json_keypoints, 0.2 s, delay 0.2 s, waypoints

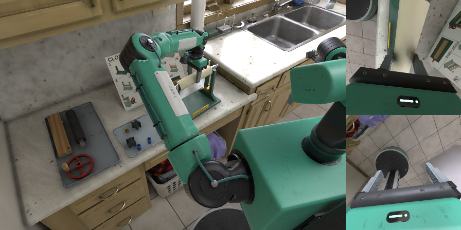R 364 -252 279, 0 0 -100, 0 -100 0, 110. L 673 109 209, 0 0 -100, 88 47 0, 48. Base. Camera -145 378 856, 67 -13 -73, -20 -98 0
{"right": {"points": [364.2, -252.1, 399.1, 364.0, -187.1, 279.1, 363.9, -317.1, 279.1]}, "left": {"points": [673.3, 109.8, 329.4, 703.1, 125.3, 209.3, 643.4, 93.6, 209.4]}, "base": [0.0, 0.0, 0.000]}

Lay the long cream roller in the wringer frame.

{"right": {"points": [364.0, -251.8, 398.9, 363.9, -186.9, 278.9, 363.8, -316.9, 279.0]}, "left": {"points": [673.1, 109.6, 273.4, 698.6, 122.6, 153.3, 647.7, 95.6, 153.4]}}
